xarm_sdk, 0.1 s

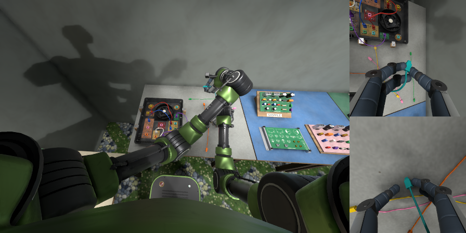R 538 -287 23, 5 6 -100, -49 87 3, 32, tips 0 -25 145, 12 16 147, -12 31 147. L 609 -149 309, 38 31 -87, 92 -8 37, 0, tips 0 9 147, 12 -11 144, -12 1 138. Base. Camera 102 2 802, 52 3 -85, 6 -100 0
right.set_servo_cartesian([537.6, -287.1, 23.0, 178.4, 4.3, -150.6])
right.set_gripper_position(216)
right.move_thumb(0.0, -25.3, 145.2)
right.move_index(11.5, 16.2, 146.6)
right.move_middle(-11.5, 31.4, 146.9)
left.set_servo_cartesian([609.0, -148.7, 309.0, 156.9, -18.7, 92.6])
left.set_gripper_position(0)
left.move_thumb(0.0, 9.5, 146.6)
left.move_index(11.5, -11.0, 143.9)
left.move_middle(-11.5, 1.2, 138.2)
base.move(0.0, 0.0, 0.0)

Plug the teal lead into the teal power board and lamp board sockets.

right.set_servo_cartesian([537.7, -286.9, 22.7, 178.4, 4.3, -150.6])
right.set_gripper_position(205)
right.move_thumb(0.0, -22.4, 145.2)
right.move_index(11.5, 12.7, 146.7)
right.move_middle(-11.5, 27.8, 146.9)
left.set_servo_cartesian([609.4, -148.5, 308.9, 156.9, -18.7, 92.6])
left.move_thumb(0.0, -11.2, 137.1)
left.move_index(11.5, 13.0, 130.9)
left.move_middle(-11.5, 5.1, 135.9)
base.move(0.0, 0.1, 0.0)
